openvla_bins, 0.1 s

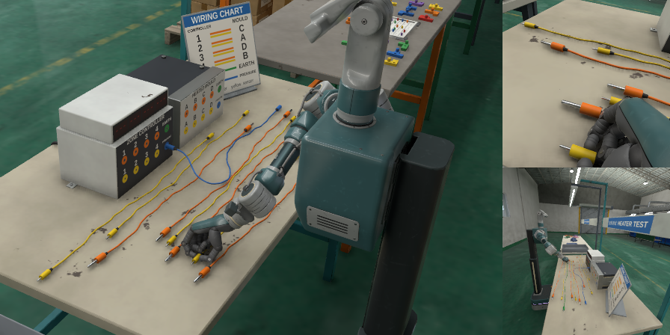R -136 235 1696, -27 96 9, -89 -28 36, 1, tips 18 35 106, 19 57 107, 6 43 72, -10 40 65, -21 39 58. Base. Camera 1948, 7 -85 -53

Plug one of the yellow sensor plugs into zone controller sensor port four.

128 123 126 128 128 128 1 128 129 128 128 128 128 128 128 127 128 128 127 128 128 127 128 128 128
